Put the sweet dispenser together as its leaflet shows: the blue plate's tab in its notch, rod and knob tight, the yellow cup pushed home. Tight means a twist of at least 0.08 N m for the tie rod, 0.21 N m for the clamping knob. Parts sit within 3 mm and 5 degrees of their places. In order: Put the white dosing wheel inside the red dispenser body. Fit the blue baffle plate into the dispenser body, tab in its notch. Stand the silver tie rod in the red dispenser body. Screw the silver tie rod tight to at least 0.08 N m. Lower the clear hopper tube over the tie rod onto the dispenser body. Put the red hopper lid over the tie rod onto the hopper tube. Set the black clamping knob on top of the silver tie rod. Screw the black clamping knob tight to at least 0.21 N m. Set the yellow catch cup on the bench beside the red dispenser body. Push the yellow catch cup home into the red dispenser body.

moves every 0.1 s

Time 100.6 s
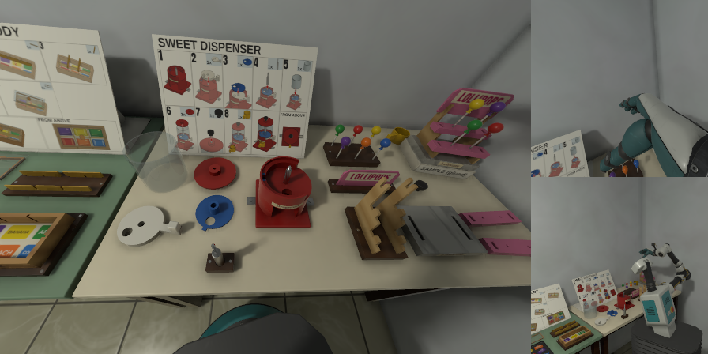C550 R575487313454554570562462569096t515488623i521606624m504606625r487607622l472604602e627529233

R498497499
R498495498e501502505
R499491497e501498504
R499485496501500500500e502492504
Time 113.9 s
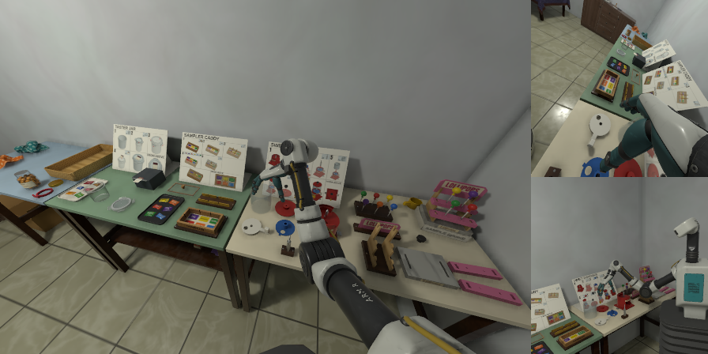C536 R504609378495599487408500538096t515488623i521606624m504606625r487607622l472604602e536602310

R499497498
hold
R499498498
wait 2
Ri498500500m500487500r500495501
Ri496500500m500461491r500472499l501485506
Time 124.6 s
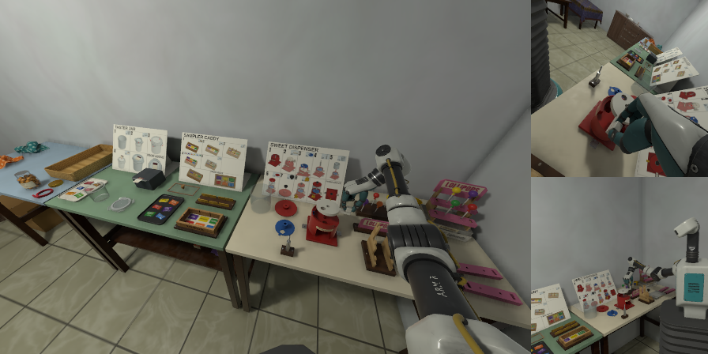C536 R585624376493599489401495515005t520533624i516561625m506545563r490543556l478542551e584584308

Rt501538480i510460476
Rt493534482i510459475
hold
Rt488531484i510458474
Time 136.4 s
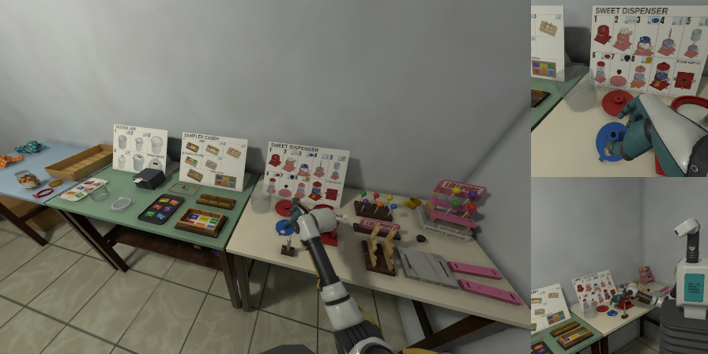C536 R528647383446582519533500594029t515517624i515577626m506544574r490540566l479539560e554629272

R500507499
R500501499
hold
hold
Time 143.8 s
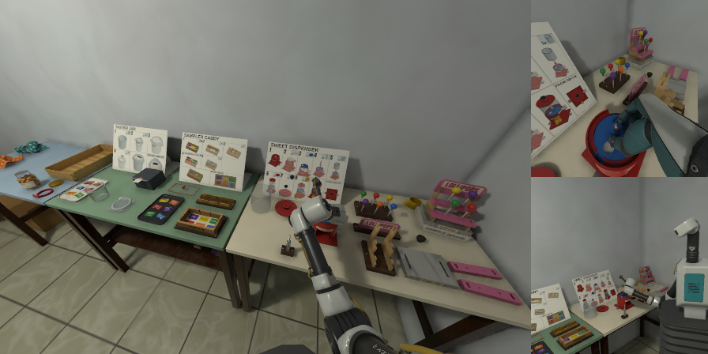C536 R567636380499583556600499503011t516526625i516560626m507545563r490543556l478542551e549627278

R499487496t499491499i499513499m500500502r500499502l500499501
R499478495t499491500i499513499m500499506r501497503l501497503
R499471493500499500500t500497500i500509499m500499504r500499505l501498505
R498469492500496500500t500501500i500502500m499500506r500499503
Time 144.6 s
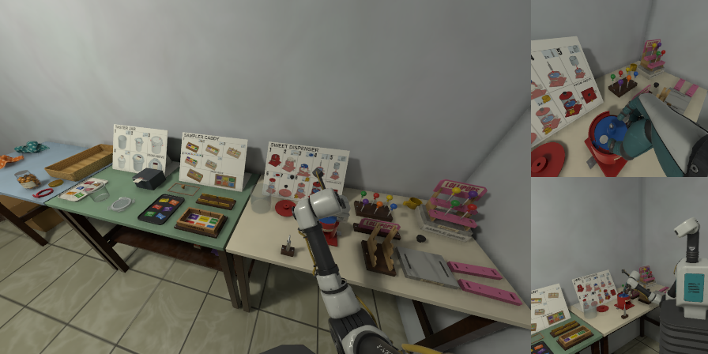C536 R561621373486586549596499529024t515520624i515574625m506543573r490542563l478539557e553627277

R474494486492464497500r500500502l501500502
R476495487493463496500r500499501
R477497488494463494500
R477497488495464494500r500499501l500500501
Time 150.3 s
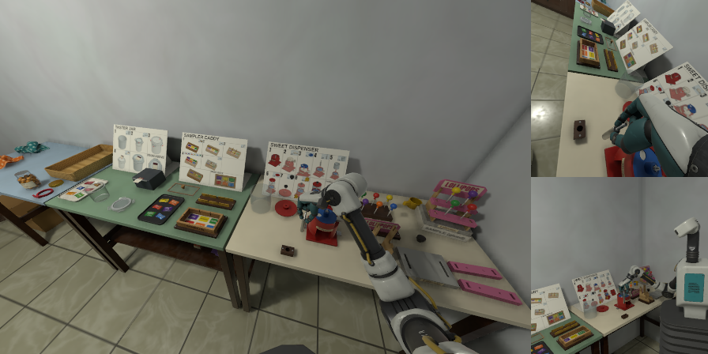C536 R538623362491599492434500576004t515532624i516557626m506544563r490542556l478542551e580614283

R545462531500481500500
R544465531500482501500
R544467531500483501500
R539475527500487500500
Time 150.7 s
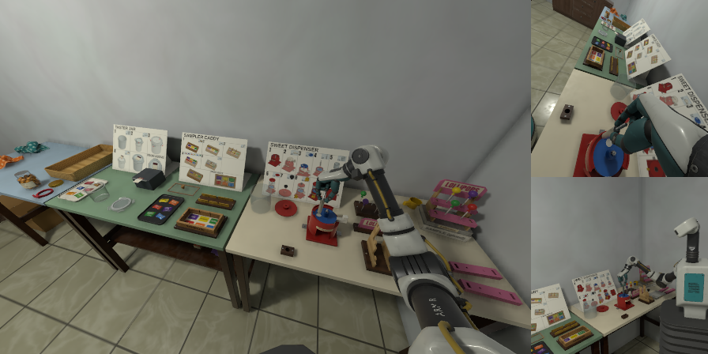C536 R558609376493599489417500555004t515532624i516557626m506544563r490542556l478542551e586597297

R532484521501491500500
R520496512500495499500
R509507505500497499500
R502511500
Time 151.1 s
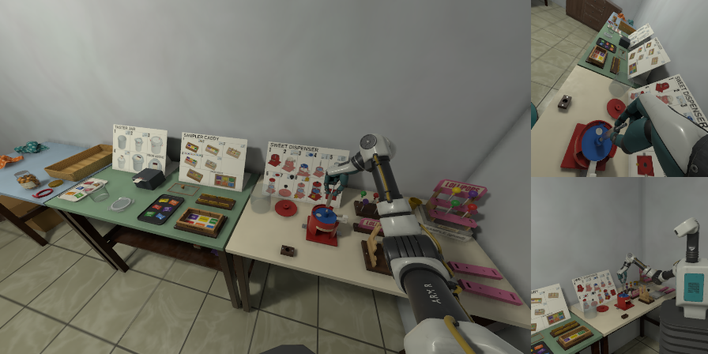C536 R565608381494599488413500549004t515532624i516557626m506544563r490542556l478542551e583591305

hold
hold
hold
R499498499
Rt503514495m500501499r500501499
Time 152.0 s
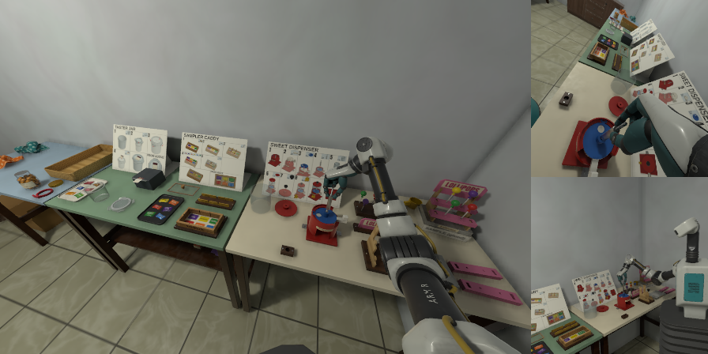C536 R566611381496599486413503549004t516532624i516557626m506545563r490543556l478542551e581592305

R499501498
R499501498
R500501498
R499502498
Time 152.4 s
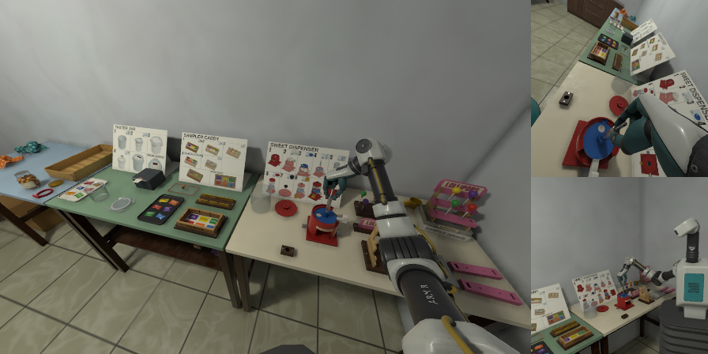C536 R566613381496599486413503549004t516532624i516557626m506545563r490543556l478542551e581592305

R499502498
R499501499
R499501499
hold
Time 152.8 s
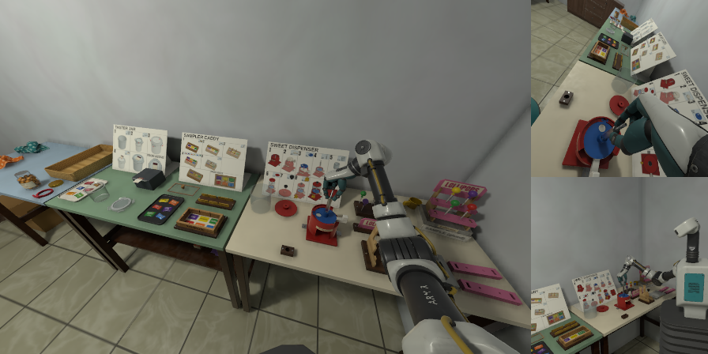C536 R566614381496599487413503549005t516531624i516556625m506545563r490543556l478542551e581593305

R499498499
hold
hold
Rt500515496
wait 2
R500499498500503500500
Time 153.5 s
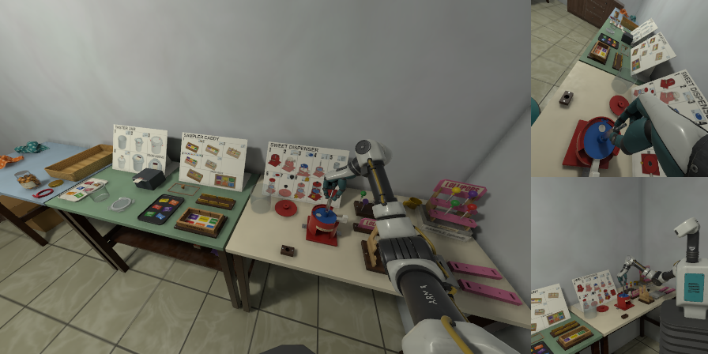C536 R566614381496599486413503549005t516531624i516556625m506545563r490543556l478542551e581593305

R501500497500509500500
R501500496501525500500
R501500496501541499500
R501500496501551499500
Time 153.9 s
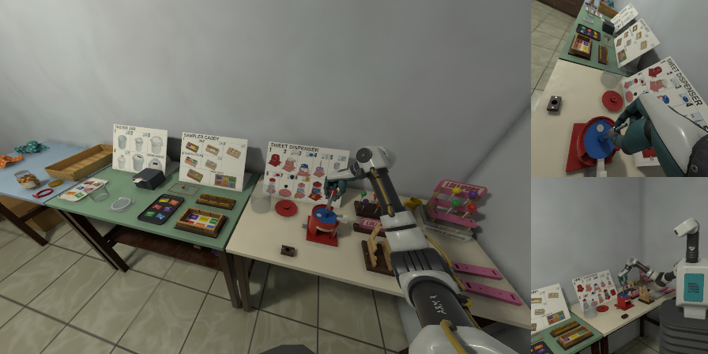C536 R566614381493599489432503573004t514532624i516557626m506545563r490543556l478542551e588596297

R501500496502554500500
R500500496502555501500t504513496
R500501496501557506500
R501501496502559512500
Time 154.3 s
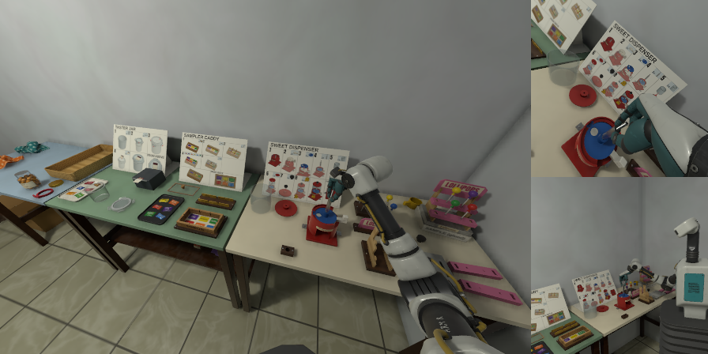C536 R566614381485599499499501600004t513533624i516558626m506545563r490543556l478542551e589605288

R501501494505560515500
R500501493508561516500
R499501493512561515500
R497501493514559512500
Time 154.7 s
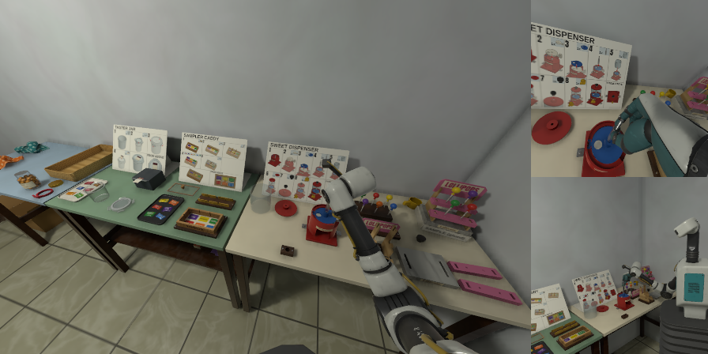C536 R566614381474594523565499576004t514533624i516559626m506545563r490543556l478542551e574616285

R495502493515556508500
R494502494514555505500
R493501495511555503500
R492501498505555501500
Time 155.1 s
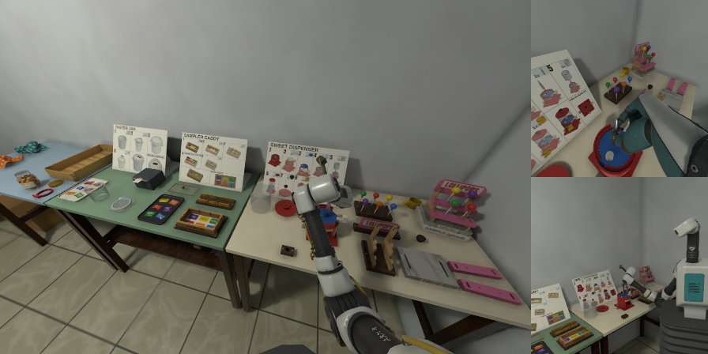C536 R567614380499583556600500501004t516533624i516558626m506545563r490543556l478542551e547622288

R492498499501548499500
R494495499500530499500
R496494499
hold
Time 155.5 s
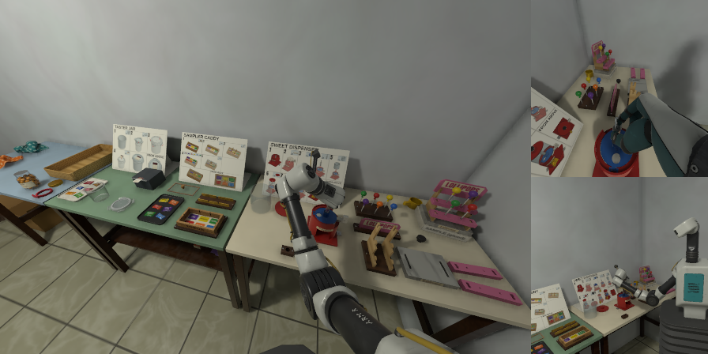C536 R566614380524582552591500459004t515533624i516559626m506545563r490543556l478542551e536615297

hold
R499495498500488500500t502509497i502486495
R501495498500475500500t501504499i501494498
R503495497498461501500t500499500i500501500
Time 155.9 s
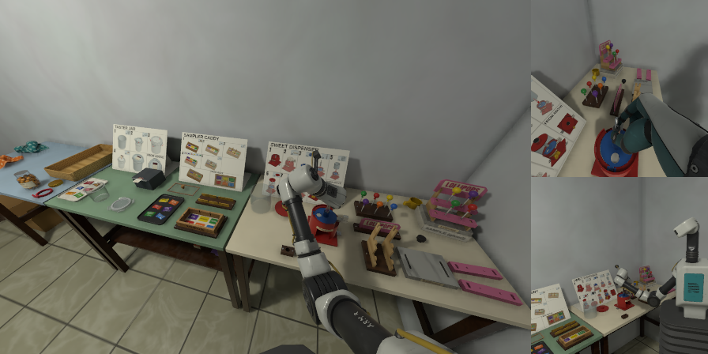C536 R566614380516583554596500472004t515533624i515560626m506545563r490543556l478542551e539618294

R504495499496452501500t500497500i500502500
R504496500492447498500t500495500i500504500
R503497502488447496500t500493500i500507499m500499504r500500503l501498502
R501497503486447493500t500497501i499505499r500499503l501497503
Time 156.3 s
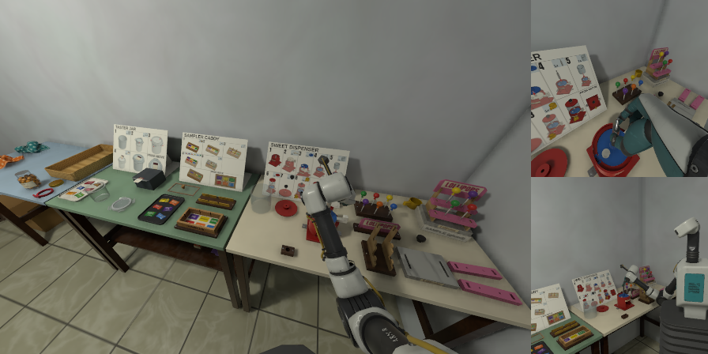C536 R567613380486587548595499530009t515530624i515563626m506545563r490543556l478541551e561621286

R500498504485444489500m500499507r500498507l500498505
R498498504486441485500i500499500m500500505r500499504
R497498503489440483500i500499500m500501504l500500502
R497498502494441484500m500500502r500500502l501500502
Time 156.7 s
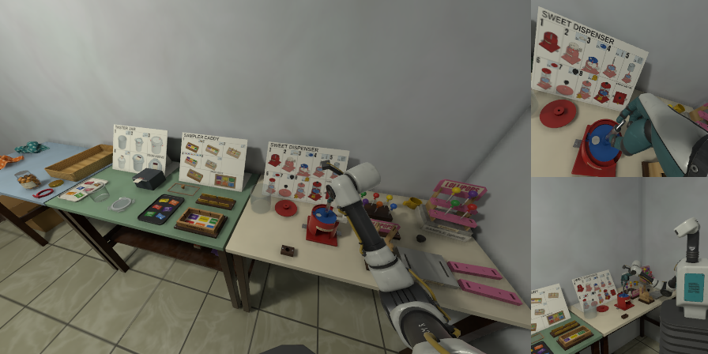C536 R566613380479597509538500593013t515528625i515567626m507544570r490541562l478539556e582610287

R498498501498442487500m500500502
R498498501501444490500m500500502r500500502l501500502
R499499500501446495500m500500502r500500502
R500499500501447499500l500500502
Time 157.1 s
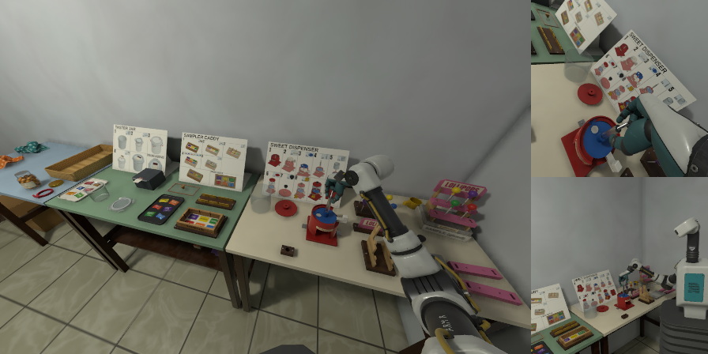C536 R566614380492600497471500596013t515528625i515567626m507544572r490541564l479539558e591601289

R500498501500447501500m499500502
R499499501500446501500r500499501
R496498500501456501500m500500501
R496498499501475500500
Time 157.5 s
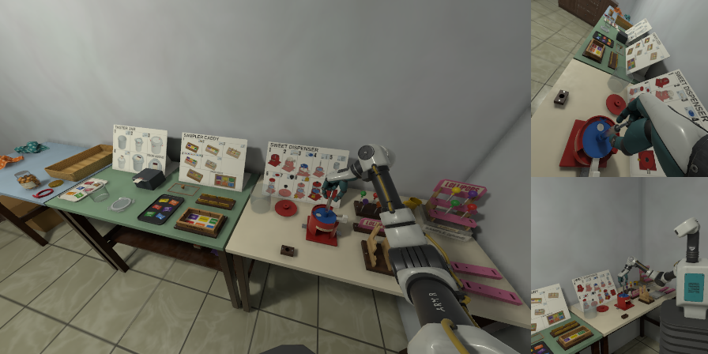C536 R566614381495600492412500548013t515528625i515567626m506544574r490540566l478539560e585594301

hold
hold
hold
R500498498
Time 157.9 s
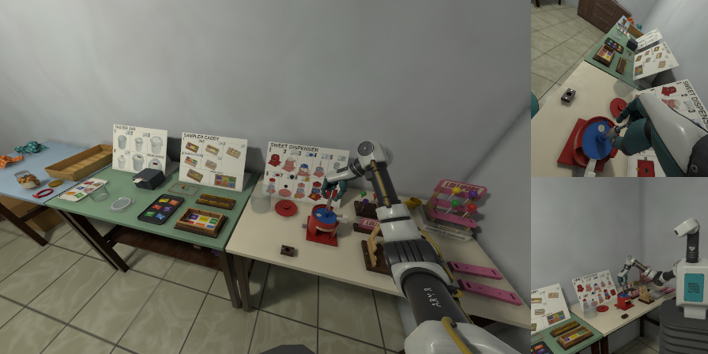C536 R566614381496600492409500541013t515528625i515567626m506544574r490540566l478539560e583593303

hold
R499498499500501500500t500506500i500494500
R500498499500503500500
R501498498500507500500t500506500i501494500
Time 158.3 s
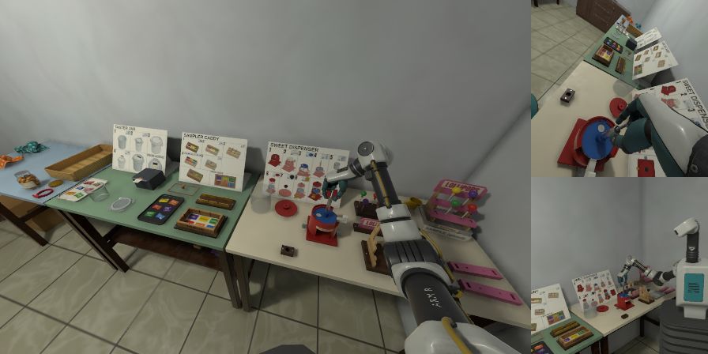C536 R566614381496600492410500543007t515531625i515563626m506544574r490540566l478539560e584593303

R500498498500513500500t500503499i500498499
R499499498500524500500t501506498i501494498m500500498r500500498l501501498
R500499499500538500500t502511496i502489496m500500497r500500497l501500497
R500498498500548500500t502513496i502488496m500500497r500500497l501500497
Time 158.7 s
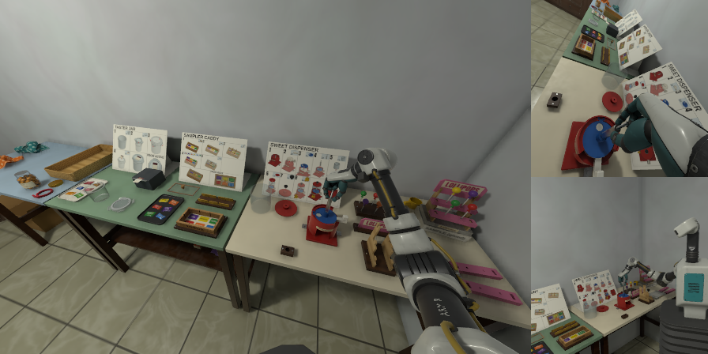C536 R566614381495600493422500563004t515533624i516560625m506544573r490540565l479539559e590596295

R499498498500552500500t502513496i502487496m500500497r500500497l501500497
R499498498500553501500m500500497r500500497
R500498498500555505500m500500497r500500497l500500498
R501498497501557511500m500500497r500500497l500500498
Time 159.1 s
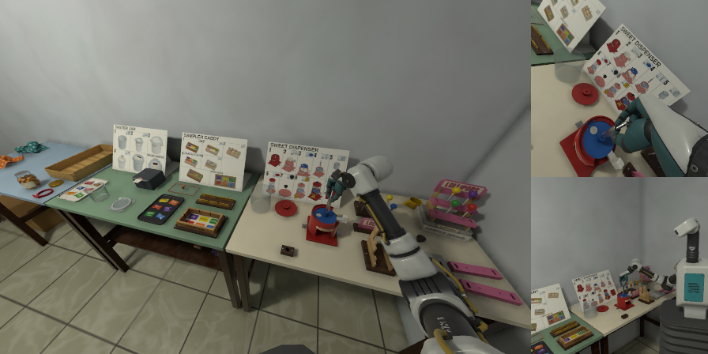C536 R566614381490600498482500598003t515534624i516560625m507544569r490540561l479539555e589604288

R501499496503559516500
R501499495506560518500m500500497r500501497l500501498
R500499494510561517500
R499500493514561515500m500500497l500501498
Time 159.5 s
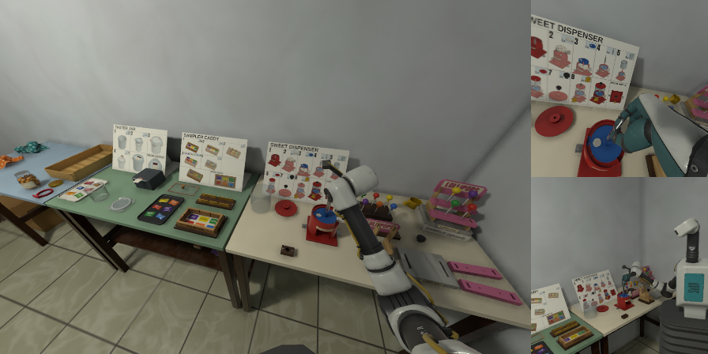C536 R566614380474594523566499575003t515534624i516560625m507544566r490540557l479540553e577615285

R497500493516559511500
R496500494515556506500m500501498r500501499l500501499
R495500495512554503500
R494500497507554501500t502512496i502488496r499502499l500501499
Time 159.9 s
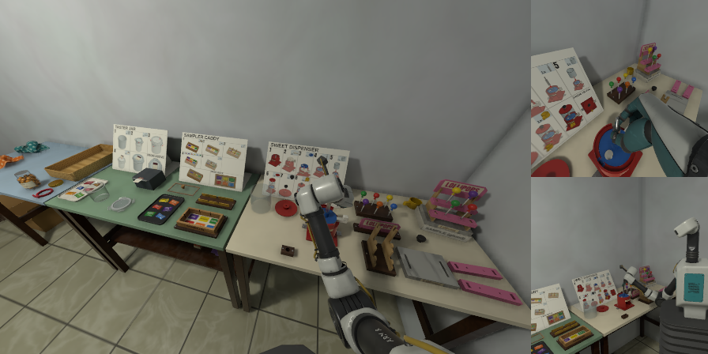C536 R567614380496583555600500508003t515534624i516560625m507545563r490541556l478541551e550622287

R493499499503553500500
R494498499500537499500t502513496
R497498499500517499500r500501500
Ri501486495
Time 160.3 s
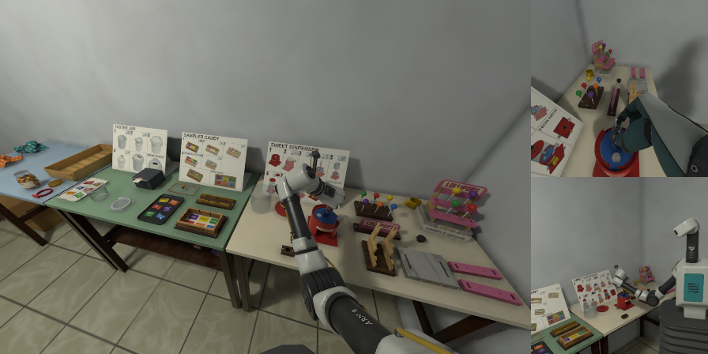C536 R566614380524582552591500459003t516535624i517560625m507545563r490543556l478542551e536615296

hold
R499498498
R500498498500494500500t501507498i501493498
R501498498500483500500t500501500i501500500
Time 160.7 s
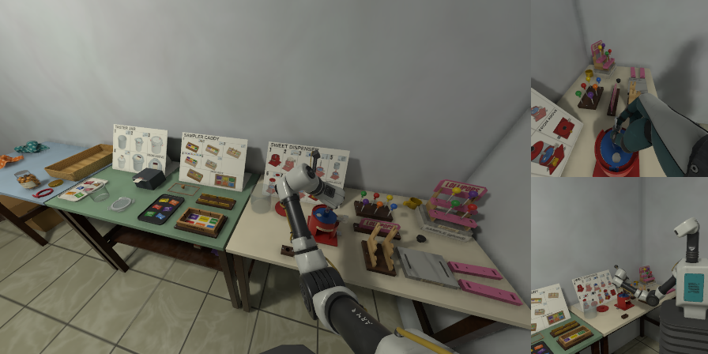C536 R566614380523582552591500460003t516534624i516560625m507545563r490543556l478542550e536616296

R502497498499470500500t500498500i500502500
R504497498497458500500t500496500i500504500
R505497499494450500500t500496500i500504500
R505497501490447498500
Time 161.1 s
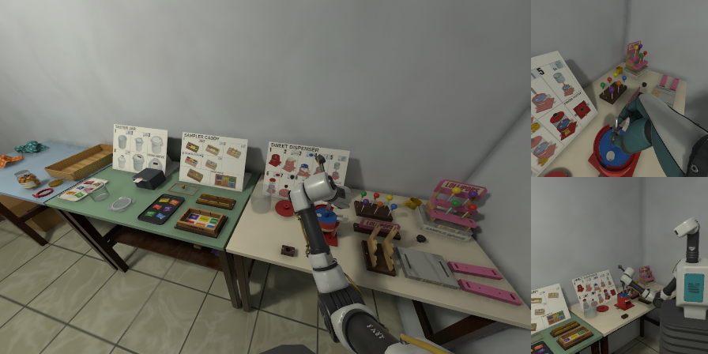C536 R567614380495584553600500510009t516530624i516564625m507545563r490543556l478542550e550622288

R503496503487446495500t500498500m500499505r500498503l500499503
R500496504485445491500t499498500i499501500m500499506r500499503
R498496504485443487500m500500506r500498507l501498506
R498496503488442484500m499501504r500500504l501499503
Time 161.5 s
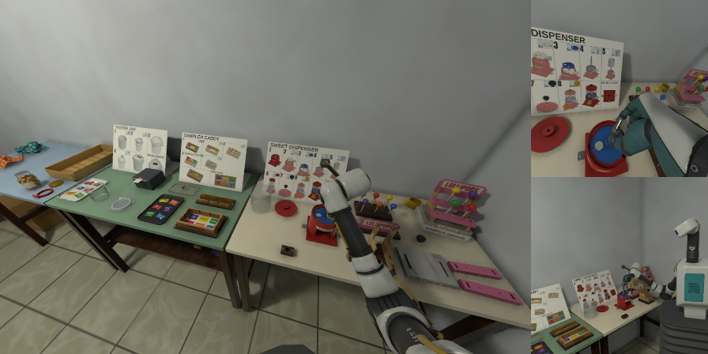C536 R566614380475594522565499576012t515528624i515566626m507544569r490541560l478540554e576615286

R498496503491441483500m499500502r500500502
R498497502496441485500m500500502r500500502l500500502
R498498502499442488500m500500502
R499498501501445493500m500500502r500500502
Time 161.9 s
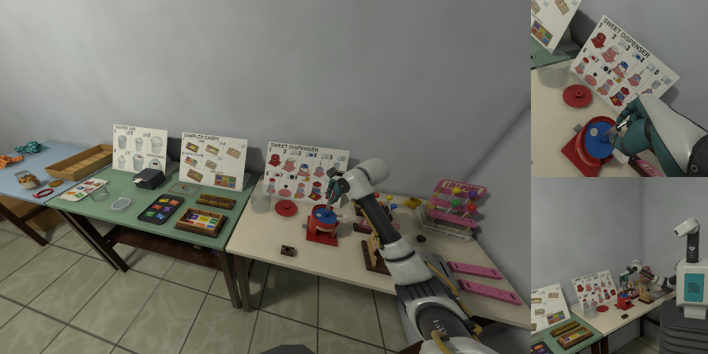C536 R566614380489599499491500600013t515528624i515567626m506544571r490541564l478539557e589604287

R499497501501447497500m500500502r500500502l501500502
R499497501501447500500
R499497501500446501500r500499501
R498498500500448501500m500499501r500499501
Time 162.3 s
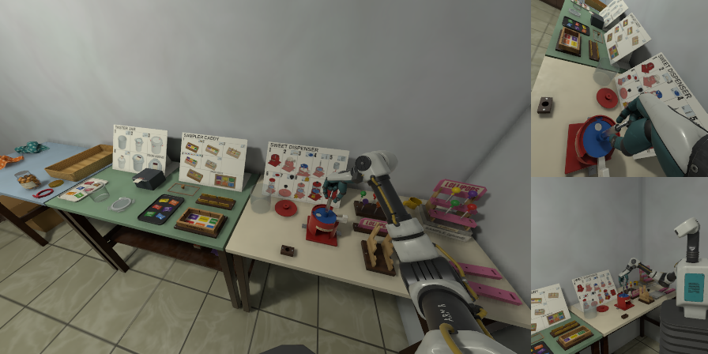C536 R566614381494600493427501568012t515528624i515566626m506544573r490541565l479539559e589596296

R497498499501464501500
hold
hold
hold
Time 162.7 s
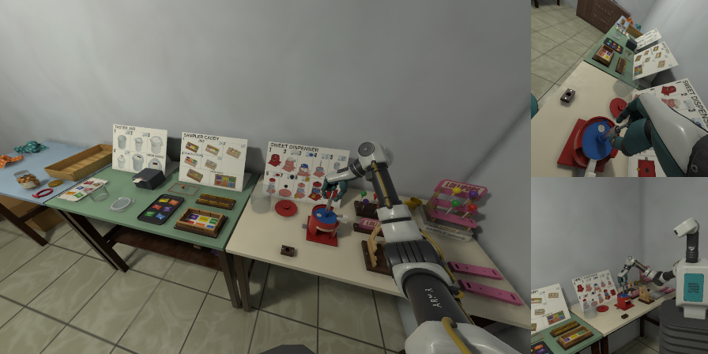C536 R566614380496600492409499542012t515528624i515566626m506543574r490540566l479539559e584593302

R500498498500500500500
R499498499
hold
R499498499500501499500t500505500i500494500
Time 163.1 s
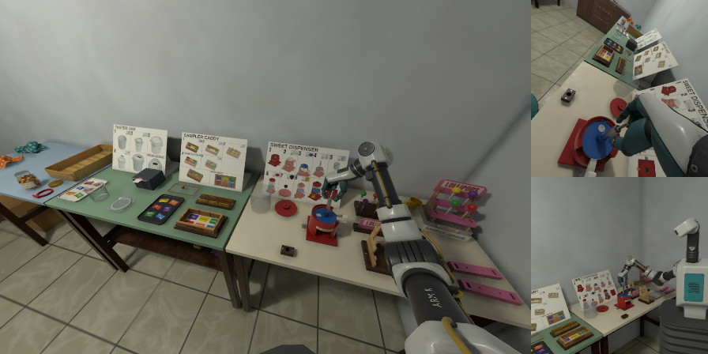C536 R566614381496600492409499542012t515528624i515566626m506543574r490540566l479539559e584593303

R500498499500503499500
R500498499500507500500i501494500
R500498499500512500500i500498500
R499498498500522500500t500504499i501495499r500500499
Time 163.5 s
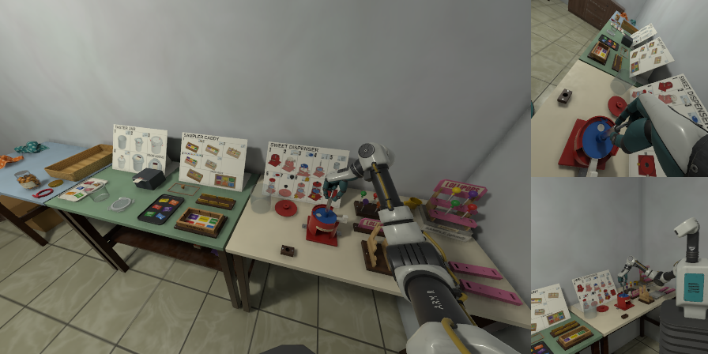C536 R566614381495600492413500550005t515532624i516561626m506543574r490540566l479539559e585594301

R499498498500536499500t501509497i502490496m500500497r500500497l500500498
R500498498500547500500t501514496i502486495
R500498498500552500500t502513496m500500497r500500497l501500497
R499498498500553501500m500500497r500500497
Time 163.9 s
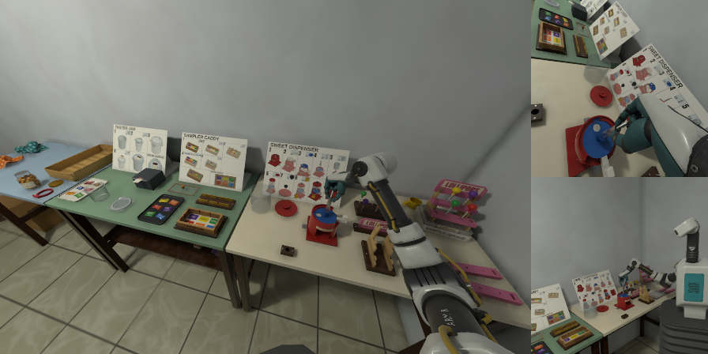C536 R566614381492600495454501589003t514534624i516559625m506543571r490540563l479539557e592599290

R500498498500555504500i502486495m500500497r500500497l501501498
R501498497500557510500m500500497r500500497l500500498
R502498496503559515500t503512496m500500497r500500497l500500498
R501499495506560518500
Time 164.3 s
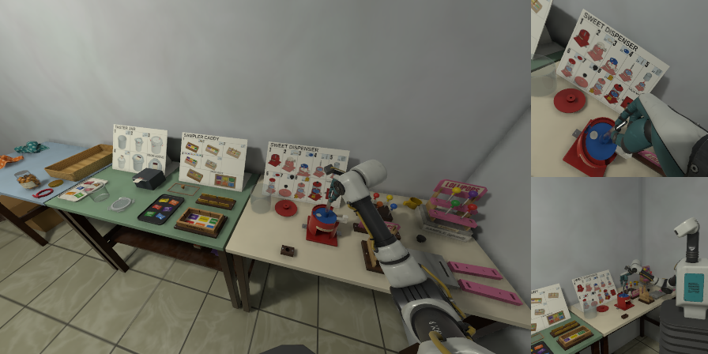C536 R566614380481598506528499596003t514534624i516559625m507544567r490540560l479540554e585609286

R500499494510561517500m500500497r500501498l500501498
R499499493514561515500
R497499493516559511500
R496500494515556507500m500501498r500501499l500501498
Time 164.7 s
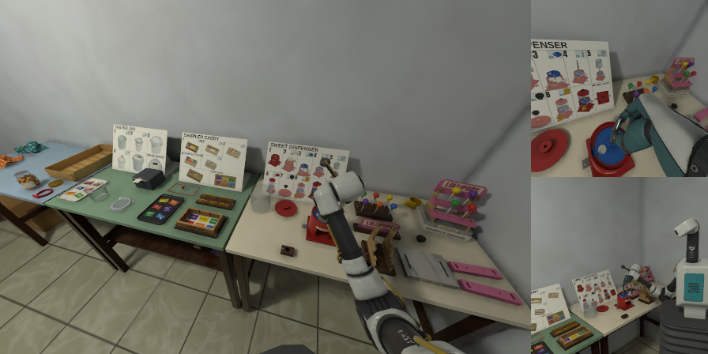C536 R566614380479589542589499545003t515534624i516559625m507544565r490541558l479541552e564620285

R495500495513554504500
R494499497508554501500
R493498499503554500500r499501499
R493497499500539499500
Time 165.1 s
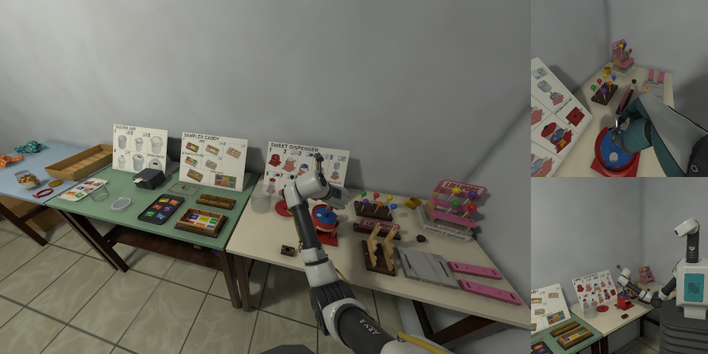C536 R567614380514582555596501474003t516533624i516559625m507545563r490542557l478542551e540618293

R496497499500518499500
R498498498500504500500
hold
hold
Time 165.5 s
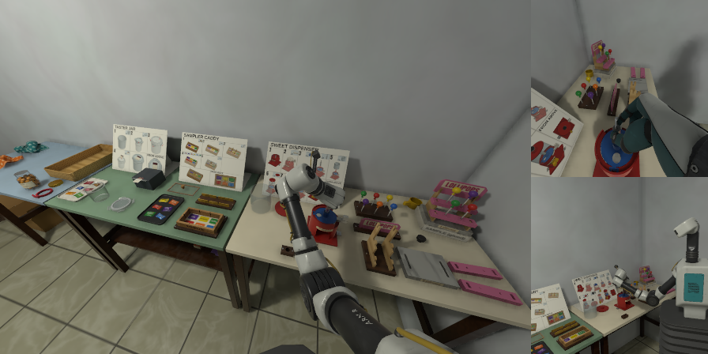C536 R566614380524582552591500458003t516534624i516559625m507545563r490542556l478542551e536615296

R500497498500488500500t500507498i501491497
R501497498499475500500t500501500i500499500
R503497498497461501500t500498500i500502500
R504497499495452501500t500496500i500503500
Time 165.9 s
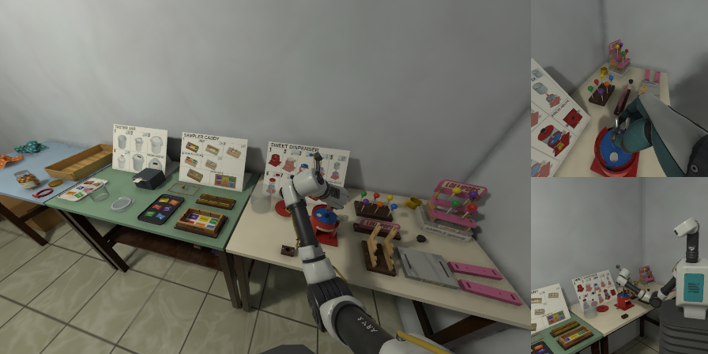C536 R566614380513582555598500478005t516533624i515561626m507545563r490542556l478542551e542620291

R505497500492446499500t500496500i500503500
R503497502488445496500
R502496504485444492500i500503500m500500502r500500503l500499503
R500496504485442488500t500498500m500499507r500499504
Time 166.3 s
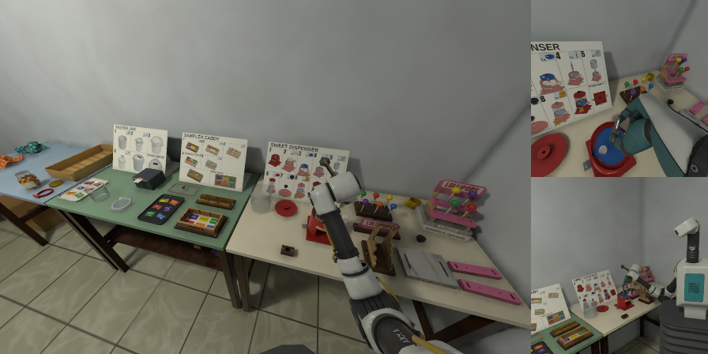C536 R567614380479589540588500548010t516529624i515564626m507545563r490542556l478542551e568619286

R498496504487440485500m500500505r501497504l501498506
R497497503490440483500m500500503r500499505l500499504
R497497502494441484500m500500502r500500504l500500503
R497498501498442486500r500501503l500500502
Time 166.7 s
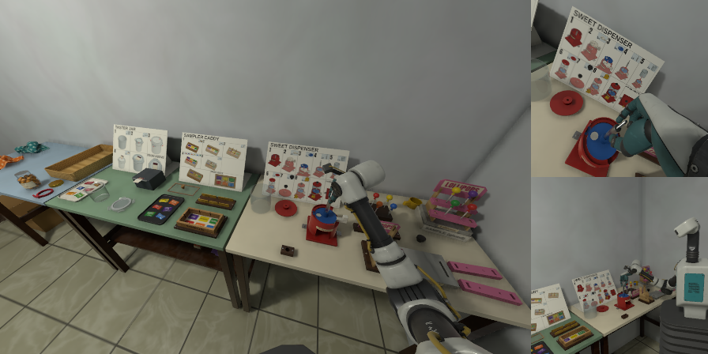C536 R566614380483599503517500599012t516528624i516566626m507544569r490540563l478540557e586608287

R498497501501444491500t499500501m499500502r500500502
R499498500501445496500m499500502r500500502l501500501
R500498500501447499500m500500502l501500501
R500498501501447500500m500500502r500500501
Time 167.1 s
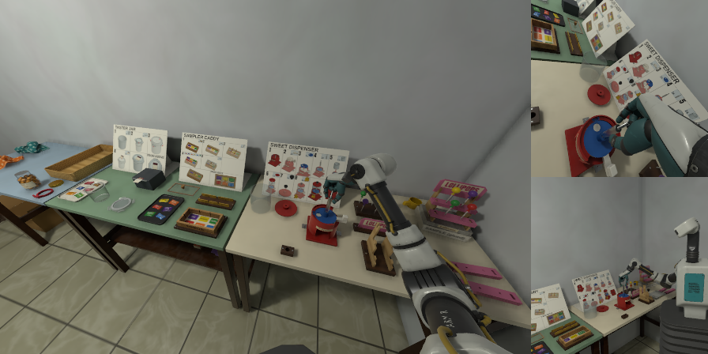C536 R566614380494600494444501583012t515528625i516566626m506544571r490540566l479540559e591598292

R499497501501447501500m500500502l500499501
R497497500500458501500m500500502
R497497499500478501500
hold
